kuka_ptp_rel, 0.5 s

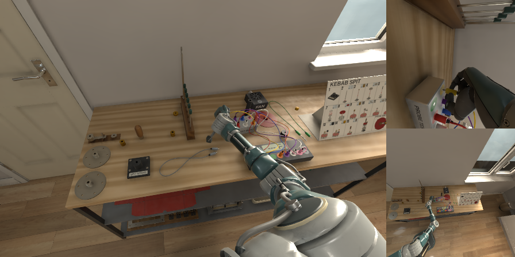R joints 18 36 -12 68 -17 -46 5, 583 -532 72, 0 -77 -63, 100 0 0, 0, tips 16 36 106, 18 58 109, 7 45 63, -10 43 56, -22 42 51. Torso joints 782. Base. Camera 118 -43 740, 57 -33 -75, -51 -86 0

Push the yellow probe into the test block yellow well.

PTP_REL {A1 0.08, A2 -0.34, A3 -0.07, A4 -0.91, A5 -0.63, A6 0.70, A7 0.51}
GRIP(0.0)
SET_thumb({thumb_x 0.0, thumb_y 1.0, thumb_z -1.5})
SET_index({index_x 0.0, index_y -1.1, index_z -1.5})
